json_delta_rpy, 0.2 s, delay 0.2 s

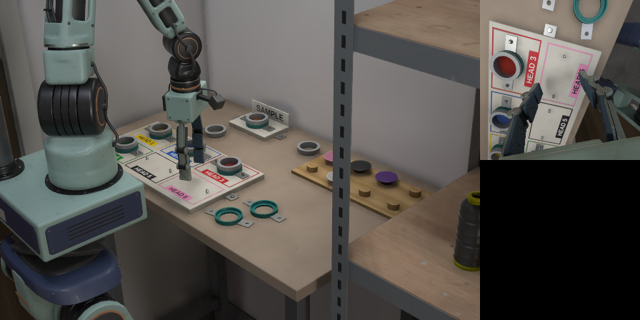R 311 43 75, 0 1 -100, -85 -53 -1, 71. Base. Camera -537 -1224 876, 54 70 -47, 77 -63 -5

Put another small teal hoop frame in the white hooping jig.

{"arm": {"position": {"x": -5.1, "y": -47.7, "z": -5.2}, "rotation": {"roll": -0.1, "pitch": 0.0, "yaw": -5.4}}}
